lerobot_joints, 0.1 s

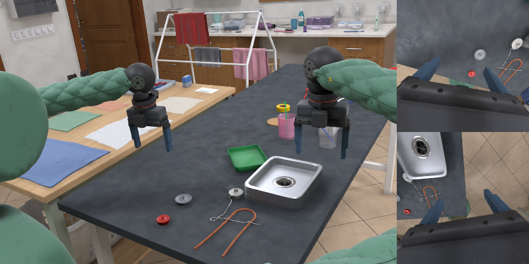R joints 107 58 -93 107 -77 98 -128, 728 -323 215, -2 1 -100, -4 -100 -1, 95. L joints 97 45 -85 110 97 -96 63, 731 162 179, 3 -2 -100, -4 -100 2, 102. Torso joints 531. Camera -144 -438 646, 82 42 -39, 41 -91 -10
{"right_j1.pos": 106.9, "right_j2.pos": 57.6, "right_j3.pos": -92.8, "right_j4.pos": 107.3, "right_j5.pos": -77.4, "right_j6.pos": 98.2, "right_j7.pos": -127.6, "right_grip.pos": 86, "left_j1.pos": 97.5, "left_j2.pos": 45.1, "left_j3.pos": -84.6, "left_j4.pos": 109.5, "left_j5.pos": 96.9, "left_j6.pos": -96.3, "left_j7.pos": 62.9, "left_grip.pos": 93, "t1.pos": 530.6}

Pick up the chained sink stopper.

{"right_j1.pos": 107.0, "right_j2.pos": 55.0, "right_j3.pos": -92.3, "right_j4.pos": 103.3, "right_j5.pos": -74.1, "right_j6.pos": 99.4, "right_j7.pos": -122.9, "right_grip.pos": 78, "left_j1.pos": 96.1, "left_j2.pos": 44.1, "left_j3.pos": -83.6, "left_j4.pos": 110.5, "left_j5.pos": 93.3, "left_j6.pos": -92.2, "left_j7.pos": 58.6, "left_grip.pos": 88, "t1.pos": 530.5}
